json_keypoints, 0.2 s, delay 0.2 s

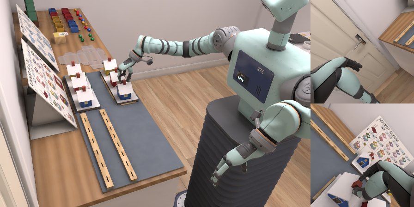R 429 -435 121, 4 -1 -100, 100 -2 4, 11, tips 13 23 104, 13 55 105, 6 37 53. L 405 315 285, 0 0 -100, -100 0 0, 81, tips 13 10 103, 18 -89 104, 3 -90 105. Base. Camera 813 634 849, -37 -70 -60, -91 41 8
{"right": {"points": [424.4, -434.6, 241.1, 413.3, -435.1, 120.7, 444.0, -435.7, 121.8], "thumb": [12.7, 23.0, 104.3], "index": [13.1, 55.2, 105.3], "middle": [5.6, 37.4, 53.3]}, "left": {"points": [405.2, 315.2, 405.1, 354.7, 315.3, 285.3, 455.3, 315.4, 285.0], "thumb": [12.7, 10.3, 103.3], "index": [17.8, -89.0, 104.3], "middle": [3.4, -89.5, 105.3]}, "base": [0.0, 0.0, 0.000]}

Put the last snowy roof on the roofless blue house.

{"right": {"points": [425.3, -432.2, 292.9, 402.3, -432.3, 172.2, 454.8, -432.9, 173.7], "thumb": [12.7, 8.0, 104.3], "index": [13.1, 70.2, 105.4], "middle": [5.6, 36.3, 61.3]}, "left": {"points": [405.1, 315.6, 405.2, 354.6, 315.5, 285.3, 455.2, 315.6, 285.1]}, "base": [0.1, 0.0, 0.000]}
